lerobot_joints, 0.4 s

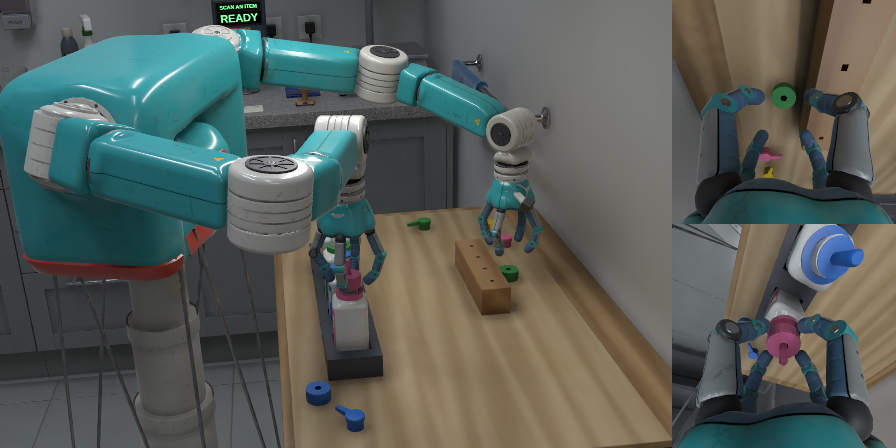R joints 78 39 -74 116 -96 88 -86, 359 -92 165, 1 0 -100, 100 -4 1, 43, tips 0 -29 123, 28 0 123, 0 28 123, -29 0 123. L joints 75 36 -79 55 -91 76 -82, 588 239 85, 0 0 -100, -42 -91 0, 60, tips 0 37 123, 36 0 123, 0 -37 123, -37 0 123. Torso joints 536. Base. Camera 609 -1228 730, -21 90 -38, 98 21 -5
{"right_j1.pos": 78.2, "right_j2.pos": 39.3, "right_j3.pos": -74.0, "right_j4.pos": 116.1, "right_j5.pos": -96.4, "right_j6.pos": 87.6, "right_j7.pos": -86.0, "right_grip.pos": 34, "right_thumb_x.pos": 0.0, "right_thumb_y.pos": -28.6, "right_thumb_z.pos": 123.4, "right_index_x.pos": 28.4, "right_index_y.pos": 0.0, "right_index_z.pos": 122.9, "right_middle_x.pos": 0.0, "right_middle_y.pos": 28.3, "right_middle_z.pos": 122.9, "right_ring_x.pos": -28.9, "right_ring_y.pos": 0.0, "right_ring_z.pos": 123.4, "left_j1.pos": 74.8, "left_j2.pos": 35.7, "left_j3.pos": -78.9, "left_j4.pos": 54.7, "left_j5.pos": -91.1, "left_j6.pos": 76.3, "left_j7.pos": -81.7, "left_grip.pos": 48, "left_thumb_x.pos": 0.0, "left_thumb_y.pos": 36.7, "left_thumb_z.pos": 123.3, "left_index_x.pos": 36.3, "left_index_y.pos": 0.0, "left_index_z.pos": 122.7, "left_middle_x.pos": 0.0, "left_middle_y.pos": -36.7, "left_middle_z.pos": 123.0, "left_ring_x.pos": -36.8, "left_ring_y.pos": 0.0, "left_ring_z.pos": 123.2, "t1.pos": 535.6, "forward.pos": 0.0, "left.pos": 0.0, "turn_left.pos": 0.0}

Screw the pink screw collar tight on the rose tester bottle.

{"right_j1.pos": 79.8, "right_j2.pos": 39.6, "right_j3.pos": -75.8, "right_j4.pos": 116.0, "right_j5.pos": -95.4, "right_j6.pos": 85.9, "right_j7.pos": -137.6, "right_grip.pos": 27, "right_thumb_x.pos": 0.0, "right_thumb_y.pos": -22.6, "right_thumb_z.pos": 123.4, "right_index_x.pos": 23.4, "right_index_y.pos": 0.0, "right_index_z.pos": 122.9, "right_middle_x.pos": 0.0, "right_middle_y.pos": 24.3, "right_middle_z.pos": 122.9, "right_ring_x.pos": -22.9, "right_ring_y.pos": 0.0, "right_ring_z.pos": 123.4, "left_j1.pos": 74.8, "left_j2.pos": 35.7, "left_j3.pos": -78.9, "left_j4.pos": 54.8, "left_j5.pos": -91.1, "left_j6.pos": 76.3, "left_j7.pos": -81.6, "left_grip.pos": 47, "left_thumb_x.pos": 0.0, "left_thumb_y.pos": 37.0, "left_thumb_z.pos": 123.2, "left_index_x.pos": 37.0, "left_index_y.pos": 0.0, "left_index_z.pos": 122.6, "left_middle_x.pos": 0.0, "left_middle_y.pos": -36.2, "left_middle_z.pos": 122.9, "left_ring_x.pos": -37.2, "left_ring_y.pos": 0.0, "left_ring_z.pos": 123.0, "t1.pos": 535.6, "forward.pos": 0.0, "left.pos": 0.0, "turn_left.pos": 0.0}
